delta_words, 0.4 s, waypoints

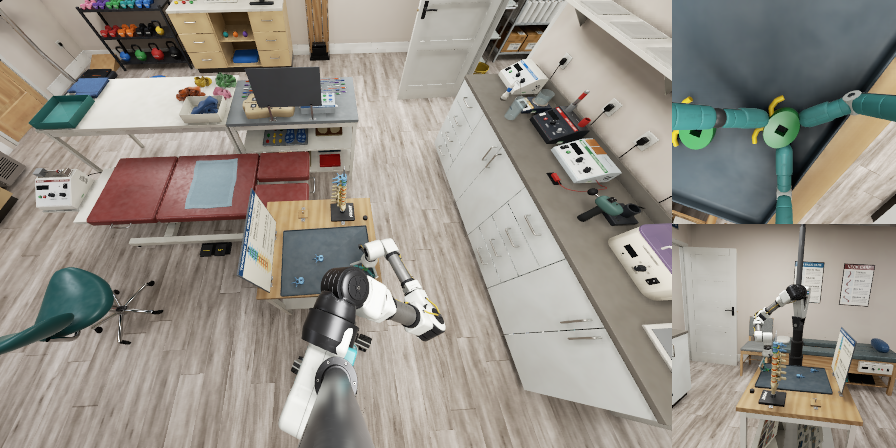R 165 1248 382, -1 100 0, 100 1 5, 29, tips 0 -21 166, 18 11 167, -18 11 167. Base. Head -69 61. Camera 2030, 0 88 48, 100 0 0

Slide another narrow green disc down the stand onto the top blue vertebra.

R left 4 up 65 away 13 tipaway 0 close 15t500502500i498499499m503499499
